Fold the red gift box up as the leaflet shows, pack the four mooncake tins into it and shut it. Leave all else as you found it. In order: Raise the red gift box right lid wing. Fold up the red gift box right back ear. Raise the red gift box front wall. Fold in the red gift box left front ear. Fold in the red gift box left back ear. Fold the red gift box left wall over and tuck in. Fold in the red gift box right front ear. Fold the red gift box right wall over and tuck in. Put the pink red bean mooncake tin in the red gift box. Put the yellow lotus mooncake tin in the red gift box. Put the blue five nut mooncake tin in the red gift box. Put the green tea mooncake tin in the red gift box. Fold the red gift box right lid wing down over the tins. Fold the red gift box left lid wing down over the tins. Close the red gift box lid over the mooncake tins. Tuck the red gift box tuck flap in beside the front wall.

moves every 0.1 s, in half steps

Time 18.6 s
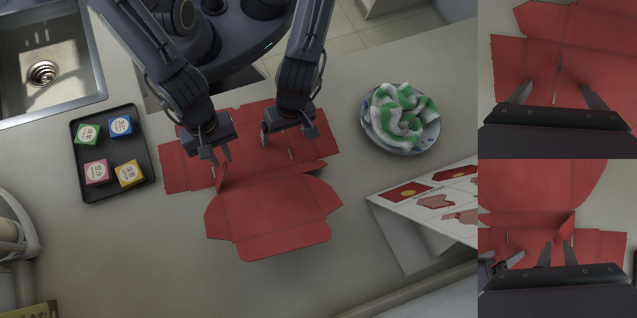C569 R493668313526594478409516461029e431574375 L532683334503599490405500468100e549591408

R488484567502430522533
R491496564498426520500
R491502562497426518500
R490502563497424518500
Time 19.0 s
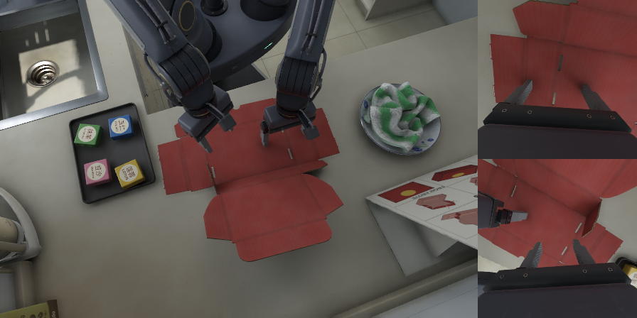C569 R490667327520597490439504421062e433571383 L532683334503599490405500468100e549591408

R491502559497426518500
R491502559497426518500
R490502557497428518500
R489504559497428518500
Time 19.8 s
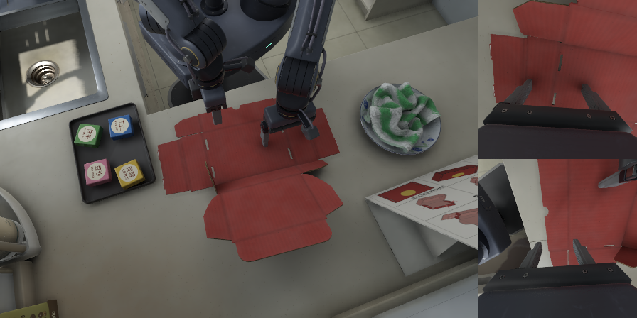C569 R486674348501600496530496405062e434569387 L532683334503599490405500468100e548591408

R501546504
hold
hold
hold
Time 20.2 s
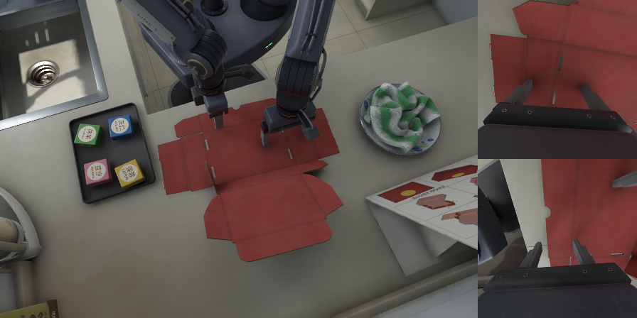C569 R486680349501600496532496405062e431572378 L532683334503599490405500468100e549591408

hold
hold
R514510499500508500500
R526520497500514500500
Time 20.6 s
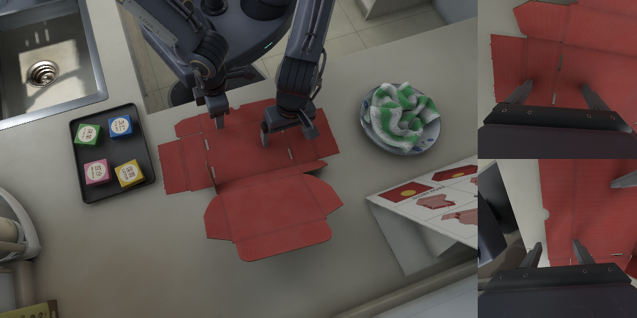C569 R488681348501600496528496404062e431573376 L532683334503599490405500468100e548591408

R524524498502512499500
R511518501
R503518500503502500500
R501518502
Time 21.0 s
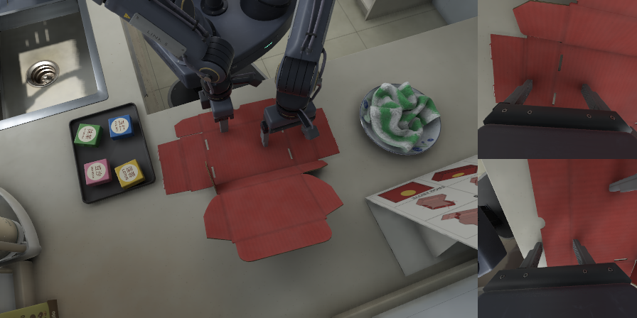C569 R490684348501600497524497403062e431577367 L532683334503599490405500468100e548591407

R500518503504500502500
hold
L500520503
hold
R500518503504498499496
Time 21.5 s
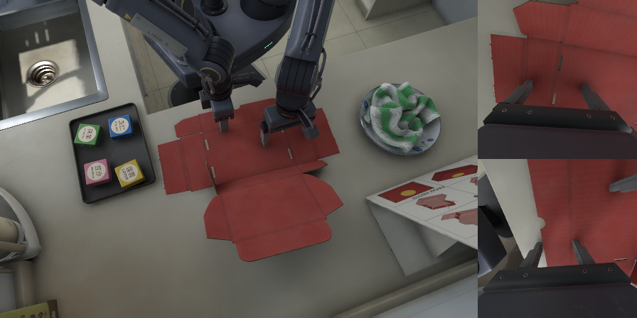C569 R490684348500600496524496403062e431578367 L532683334503599490405500468100e548591407

hold
R498518501506500501500
hold
R498518504507500502496
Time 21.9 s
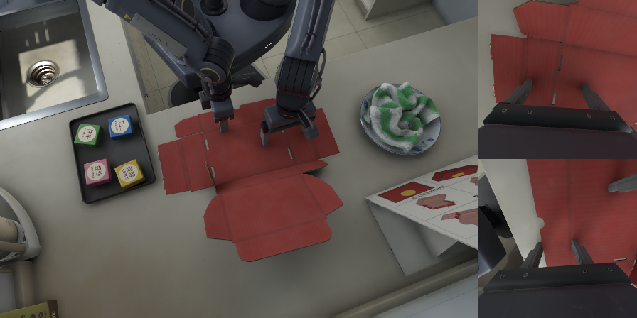C569 R491684348501600496524496403059e431578367 L532683334503599490405500468100e548591408

hold
R498518504510500502500
R500514503518500503500
R500510503528500506500
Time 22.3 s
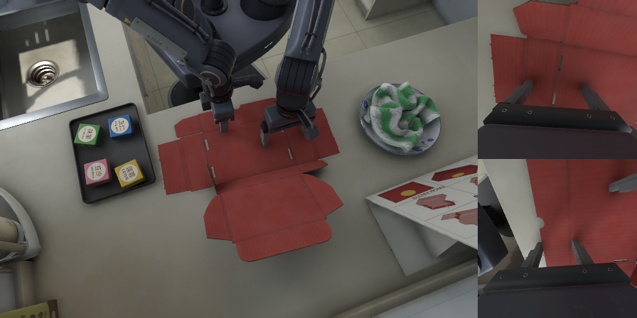C569 R491684348499600502524502403059e431578365 L532683334503599490405500468100e548591407

R500506503539500510500
R500502503549500512500
R500500500554500512506e500574409
R500498500555500514500
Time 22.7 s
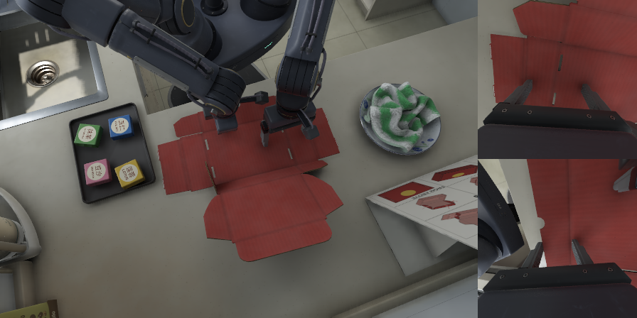C569 R491681347492595531523532408057e430587353 L532683334503599490405500468100e549591408

R502498499555500514506
R502496499549500512500
R498494507508500501506
R497492515466500490506
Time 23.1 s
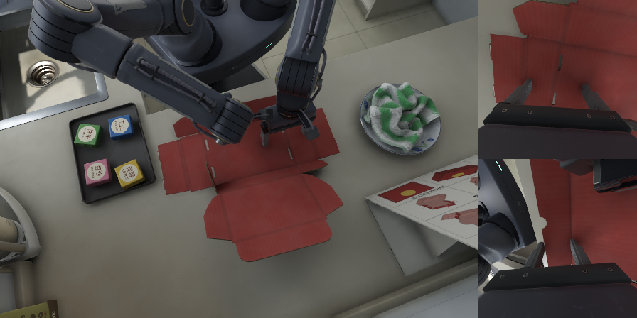C569 R491679347488588546522548415051e432596344 L532683334503599490405500468100e549591408

R495500519440500484506
R497506518435500484500
R497518515439500483500
R498522510446500485500
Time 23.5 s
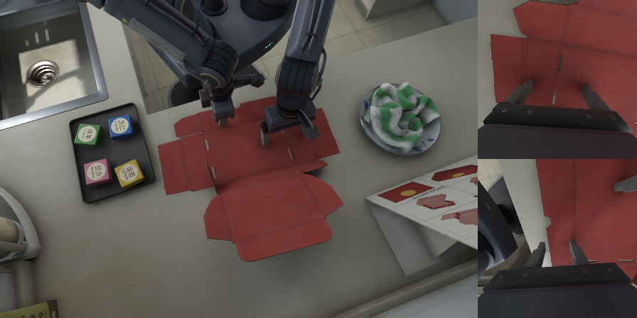C569 R490681350499600504525504403048e430578366 L532683334503599490405500468100e548591408

R500514500456500487500
R504504492466500490500
R504498492470500491500
R503494495471500493500
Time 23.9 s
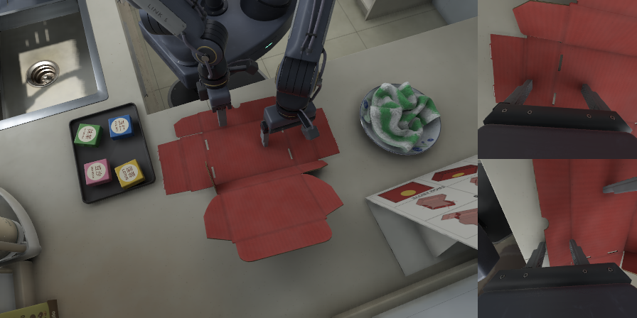C569 R490682349505597478524478406048e433572379 L532683334503599490405500468100e548591408

R502480496470500491500
R502470493470500491500
R504464489474500493500
R506464482483500496500
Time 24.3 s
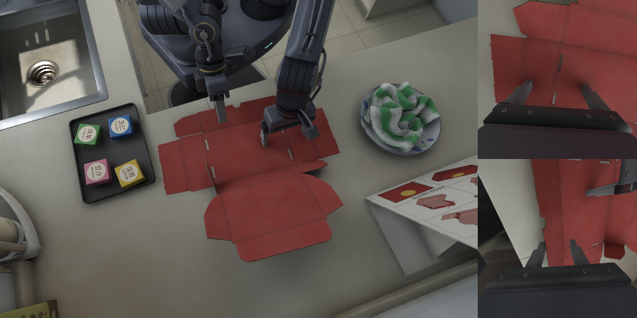C569 R490676347510591460522458412049e435567393 L532683334503599490405500468100e548591407

R508468472500500500500
R509476464515500503500
R513484456526500507500
R515492452533500509500
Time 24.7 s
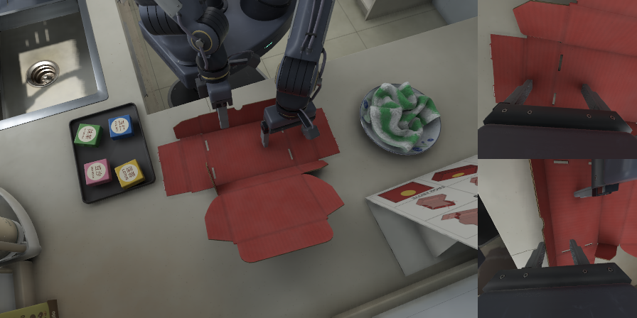C569 R492672340507595471523470407049e435568392 L532683334503599490405500468100e548591408

R515500446533500509500
R514508445526500507500
R515518446517500504500e492548398
R515530449513500503500
